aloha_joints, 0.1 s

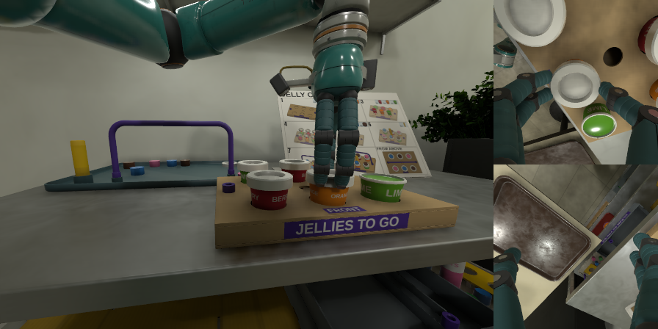R joints 150 81 -91 110 124 -98 -29, 418 -207 241, 0 0 -100, 0 100 0, 126, tips 0 -75 146, 12 74 147, -12 74 147. L joints 113 69 -71 123 -78 90 101, 417 144 75, 0 -1 -100, 93 37 0, 52, tips 0 35 145, 12 -34 146, -12 -34 147. Torso joints 389. Base. Head 43 9. Camera 164 63 122, 72 67 -16, 68 -73 0
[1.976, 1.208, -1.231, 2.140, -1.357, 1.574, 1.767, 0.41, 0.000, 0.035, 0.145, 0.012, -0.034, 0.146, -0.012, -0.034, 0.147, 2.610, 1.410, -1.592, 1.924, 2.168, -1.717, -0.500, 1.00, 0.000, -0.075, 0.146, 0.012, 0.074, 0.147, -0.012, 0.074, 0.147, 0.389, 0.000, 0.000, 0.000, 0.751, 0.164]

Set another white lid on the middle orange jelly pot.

[1.974, 1.207, -1.233, 2.139, -1.360, 1.573, 1.767, 0.44, 0.000, 0.037, 0.145, 0.012, -0.036, 0.146, -0.012, -0.036, 0.147, 2.610, 1.409, -1.592, 1.923, 2.167, -1.717, -0.501, 1.00, 0.000, -0.075, 0.146, 0.012, 0.074, 0.147, -0.012, 0.074, 0.147, 0.389, 0.000, 0.000, 0.000, 0.750, 0.164]
